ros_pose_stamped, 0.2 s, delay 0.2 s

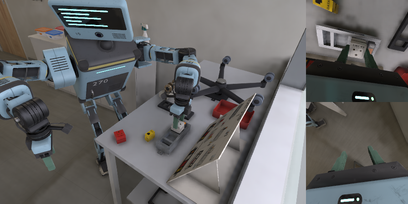R 556 -400 120, 0 -1 -100, 98 -18 0, 65. L 617 140 77, -1 -1 -100, -34 94 -1, 44. Base. Camera 1112 -351 681, -67 46 -58, 55 83 2
right_pose: {position: {x: 0.5561, y: -0.4004, z: 0.1198}, orientation: {x: 0.766, y: 0.642, z: -0.001, w: 0.003}}
right_gripper: {position: 0.0648}
left_pose: {position: {x: 0.6165, y: 0.1399, z: 0.0771}, orientation: {x: 0.171, y: -0.985, z: 0.004, w: 0.007}}
left_gripper: {position: 0.0438}
base: {forward: 0.0000, left: 0.0000, turn_left: 0.000}

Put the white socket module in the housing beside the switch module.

right_pose: {position: {x: 0.5561, y: -0.4003, z: 0.1202}, orientation: {x: 0.767, y: 0.642, z: -0.001, w: 0.003}}
left_pose: {position: {x: 0.6165, y: 0.1401, z: 0.0588}, orientation: {x: 0.171, y: -0.985, z: 0.004, w: 0.006}}
left_gripper: {position: 0.0338}
